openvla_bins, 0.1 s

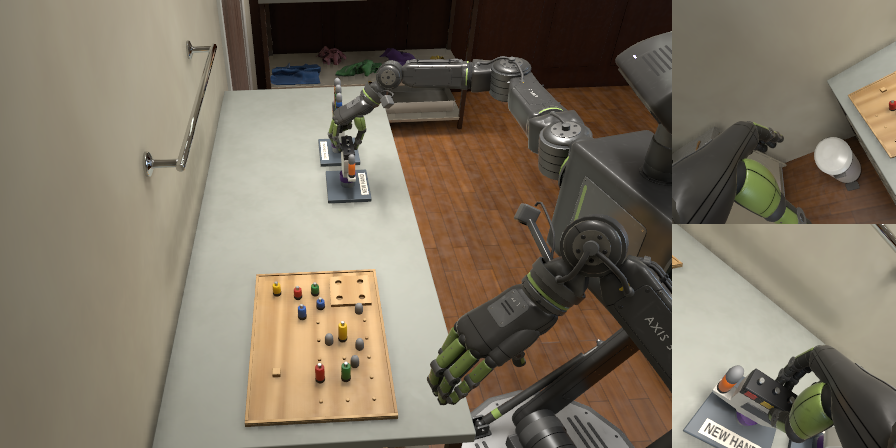R 30 -213 1604, -2 80 60, -100 2 -6, 24, tips 15 26 124, 24 64 125, 8 64 125, -10 43 56, -22 42 51. L 182 187 759, 1 79 61, 96 -18 21, 96, tips 15 12 123, 21 -106 124, 4 -106 125, -13 -107 122, -28 -104 102. Base. Camera 949, -1 -79 -61

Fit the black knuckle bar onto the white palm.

128 127 127 128 128 128 24 128 128 128 128 128 128 128 128 128 128 128 128 128 128 128 128 128 128 128 128 128 255 128 128 128 128 128 128 128 128 128 128 128 128 128 128 128 128 128 128
